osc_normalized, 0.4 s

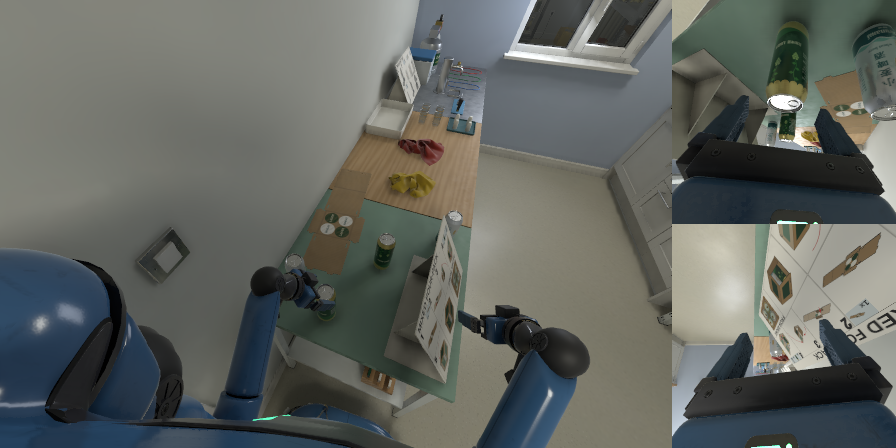R 450 -257 264, 55 17 -82, -30 95 0, 94. L 431 169 192, 44 -37 -82, 65 76 0, 93. Base. Camera 104 22 918, 62 19 -76, 29 -96 0

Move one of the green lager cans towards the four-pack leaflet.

[0.000, 0.000, 0.000, 0.000, 0.000, 0.000, -1.00, 0.008, -0.042, -0.266, 0.000, 0.000, 0.000, -0.99, 0.000, 0.000, 0.000]
